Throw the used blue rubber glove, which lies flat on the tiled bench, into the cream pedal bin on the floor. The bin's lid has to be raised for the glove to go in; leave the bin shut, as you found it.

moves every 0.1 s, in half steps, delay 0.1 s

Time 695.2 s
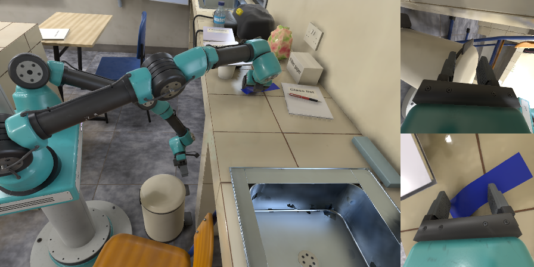C541 R571631483502575567600500497078 L502775472530543415501410456044

R500512500499500502490
R499512502500500500490
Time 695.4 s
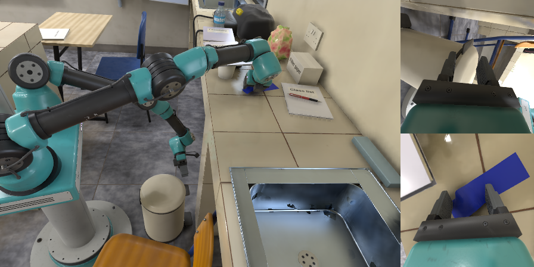C541 R571631483502575566600500497066 L502775472530543415501410456044

R499512502500500500490
R499512502499500502490
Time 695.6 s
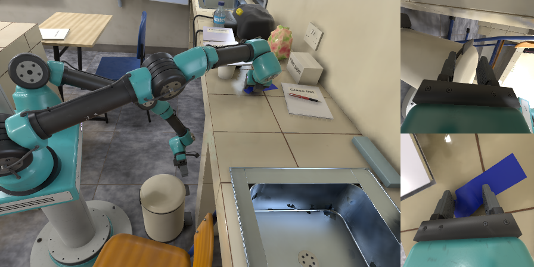C541 R571631483503575566600499497056 L502775472529543415501410456044

R500512500499500502490
R500512500500500500490
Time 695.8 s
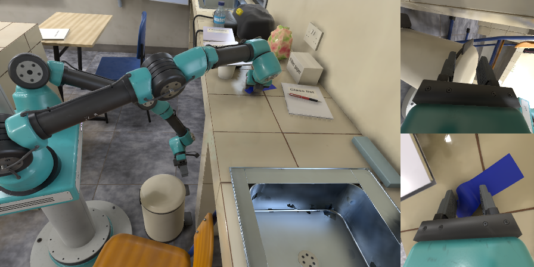C541 R572631483502575566600500497046 L502775472530543415501410456044

R499512502500500500490
R499512502499500502490
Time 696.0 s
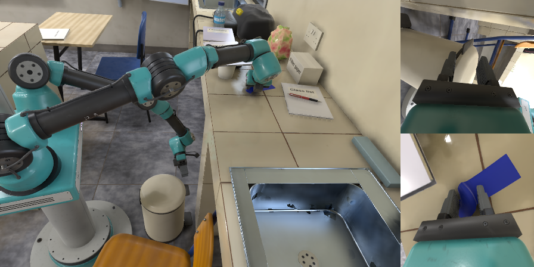C541 R572631483503575566600499497036 L502775472530543415501410456044

R500512500499500502490
R500512500499500502490
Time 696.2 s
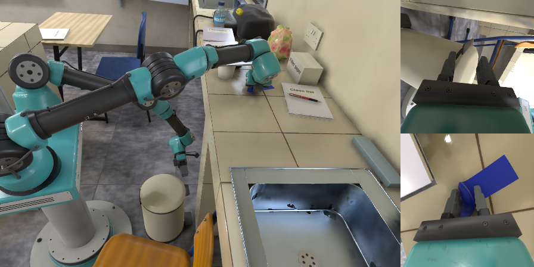C541 R572631483502575566600500497027 L502775472530543415501410456044

R500512500499500502490
R499512502500500500490
